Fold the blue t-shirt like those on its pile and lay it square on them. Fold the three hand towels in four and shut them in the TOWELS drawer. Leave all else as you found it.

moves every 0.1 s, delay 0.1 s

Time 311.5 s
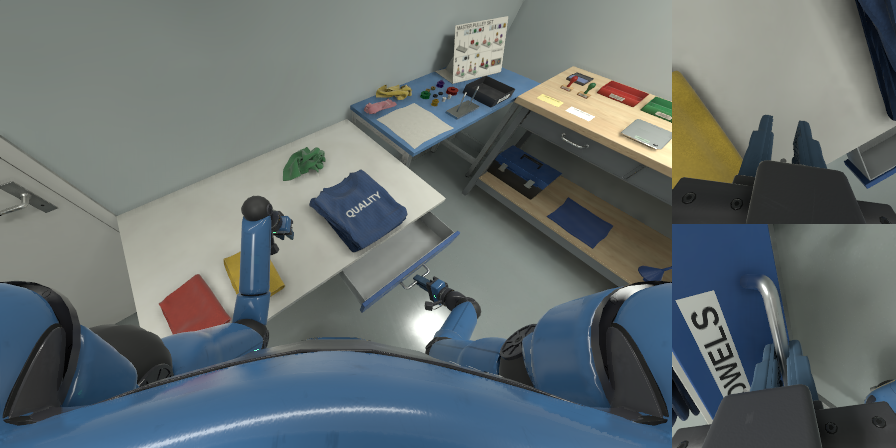C557 R585735327452559566535581453011e564651250 L454676346515597521599486496024e445650260 E500557

R507501488
R505501490
R504501491
R503501493
hold
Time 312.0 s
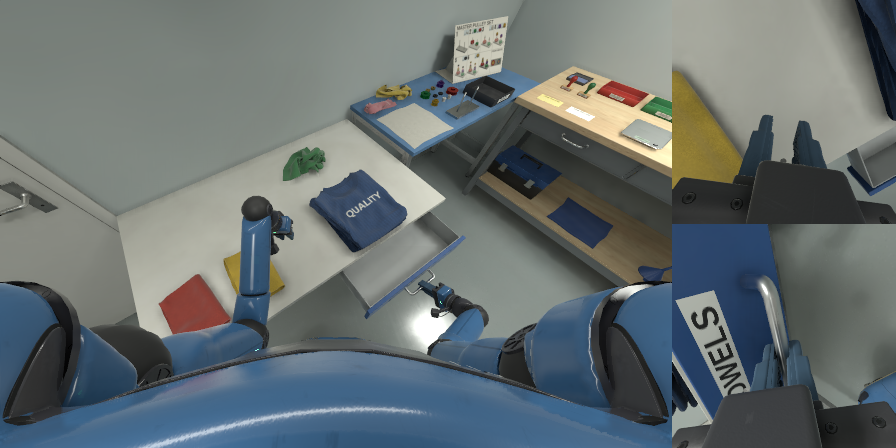C557 R589735322452559566535581453011e564651249 L454676346515597520599486496024e445650260 E500557

hold
hold
R500501498
R501501496
R502501494
R503501493
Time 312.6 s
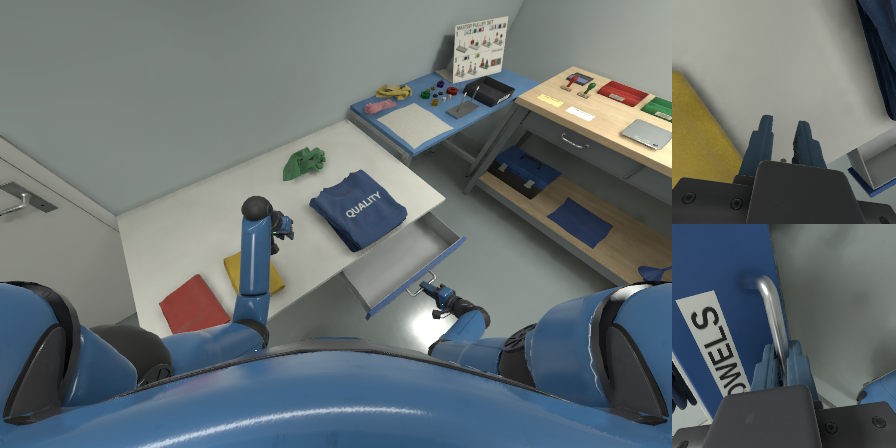C557 R590735321452559566535581453011e565651249 L454676346515597520599486496024e445650260 E500557

R503501493
R503501494
R502501494
R503501494
R503501494
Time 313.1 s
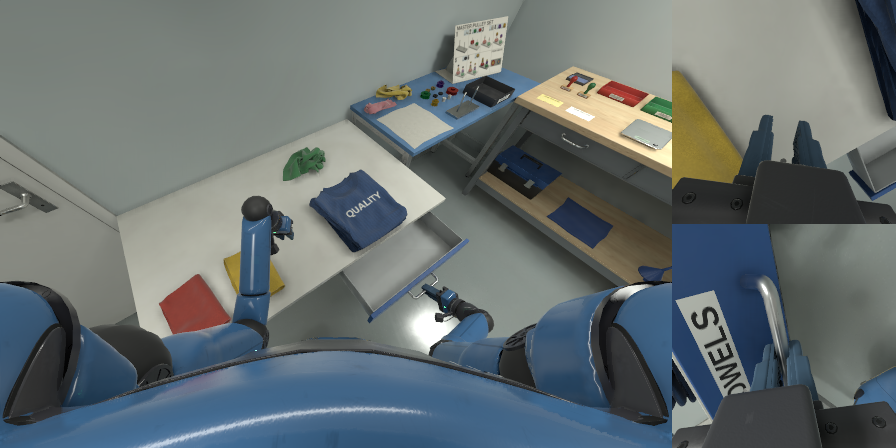C557 R592735318452559566535581453011e565651248 L454676346515597521599486496024e445650260 E500557

R503500494
R503500494
R503500494
R503500494
R503500494
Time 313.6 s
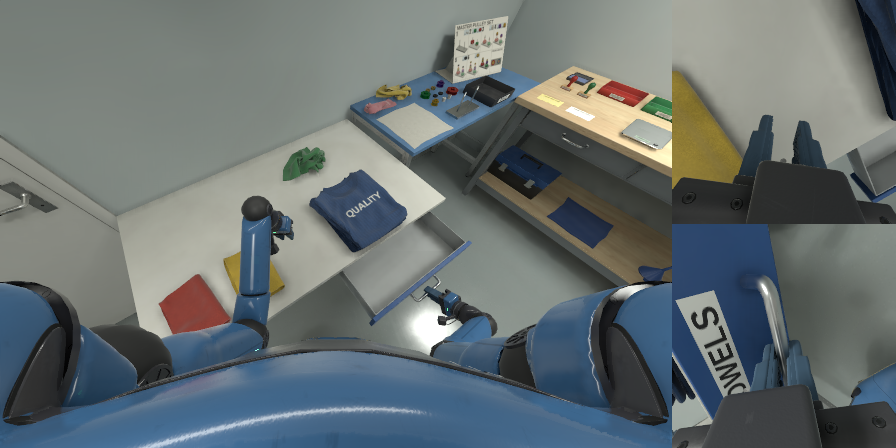C557 R594735315452559566535581453011e566651248 L454676346514597520599486496024e445650260 E500557

R503500494
R503500494
R503500494
R503500494
R503500494
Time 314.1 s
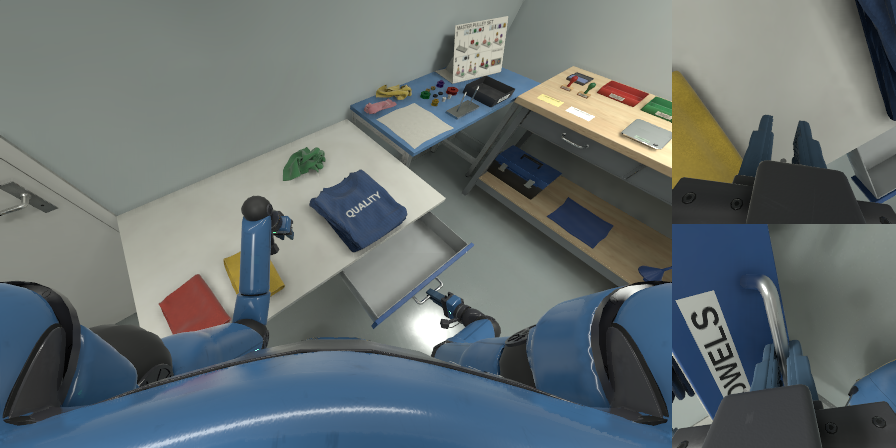C557 R595735313453559566535581453011e567651248 L454676346514597520599486496024e445650260 E500557

R503500494
R503500494
R503500494
R503500494
R503500494
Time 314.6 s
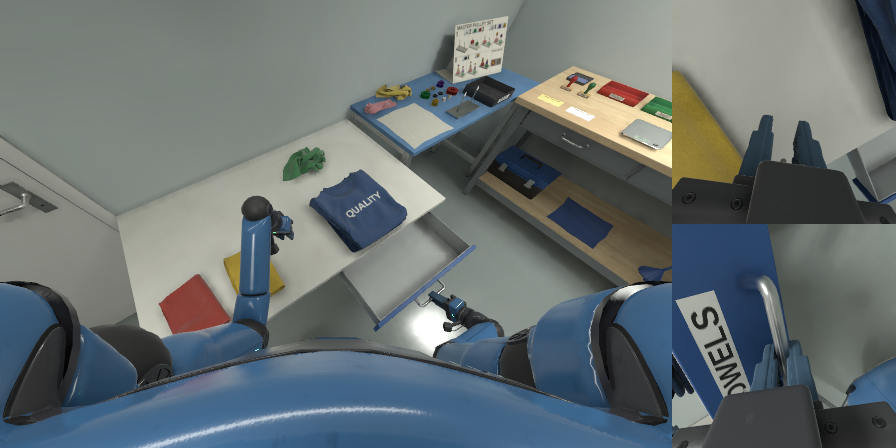C557 R597735310453559566535581453011e567651247 L454676346514597520599486496024e445650260 E500557

R503500494
R503500494
R503500494
R503500494499500500500
R503500494
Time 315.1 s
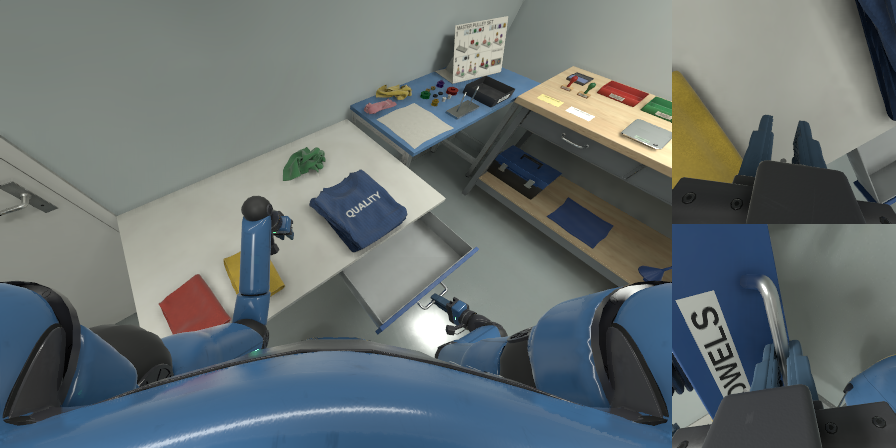C557 R599735308453559566535581453011e568650247 L454676346515597520599486496024e445650260 E500557

R503500494
R503500494
R503500494
R503500493
R503500493
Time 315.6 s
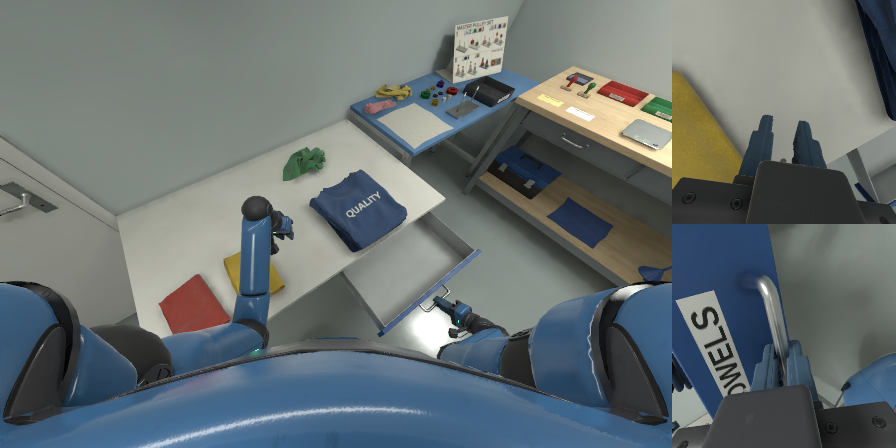C557 R601735305453559566535581453011e570650247 L454676346515597520599486496024e445650260 E500557

R503500494
R503500494
R503500494
R503500494
R503500494
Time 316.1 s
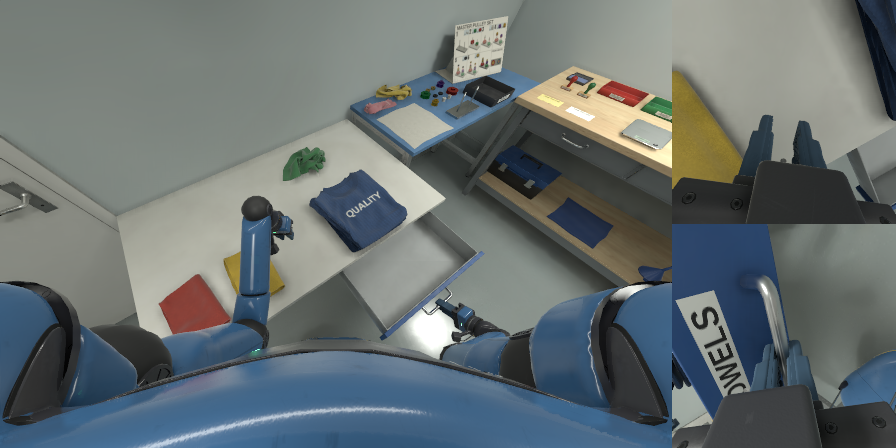C557 R603735303453559566535581453011e571650247 L454676346515597520599486496024e445650260 E500557

R503500494
R503500494
R503500494
R503500494
R503500494
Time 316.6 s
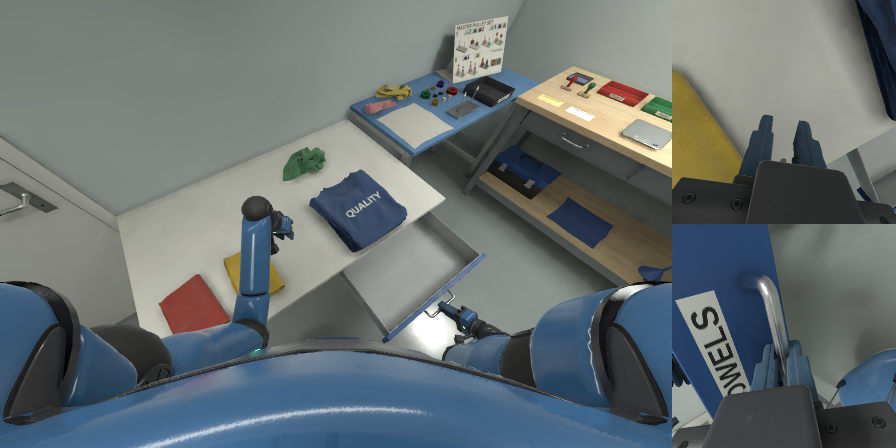C557 R604735300453559566535581453011e572650246 L454676346515597520599486496024e445650260 E500557

R503500493
R503499493
R503499494
R503499494
R503499494
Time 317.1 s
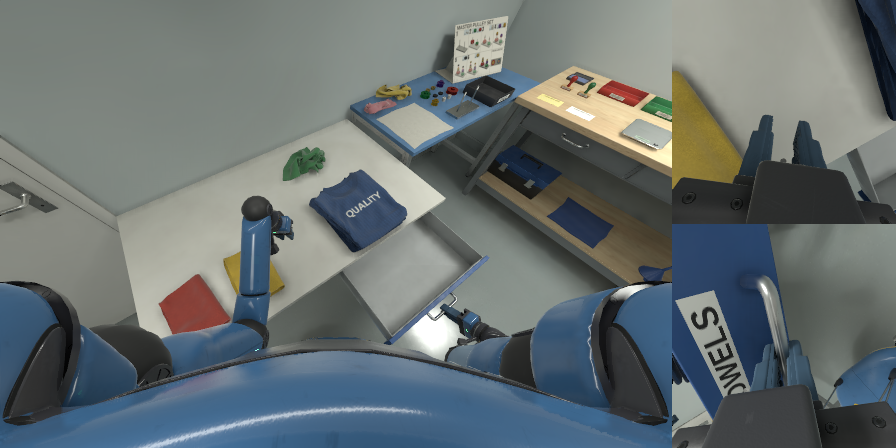C557 R606735298453559565535581452011e573650246 L454676346514597520599486496024e445650260 E500557

R503499494500500501500
R503499494
R503499494
R503499494
R503499493
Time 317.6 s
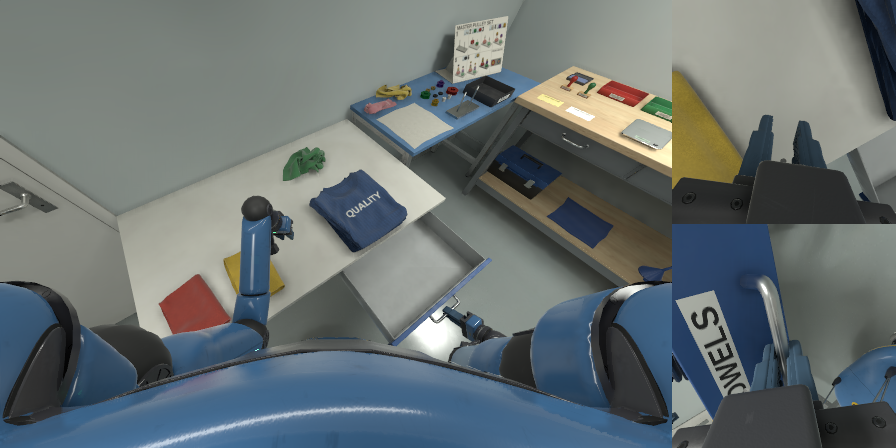C557 R608735295453559566535581453012e576649245 L454676346514597520599486496024e445650260 E500557

R503499493
R500499500500500500500
hold
hold
hold
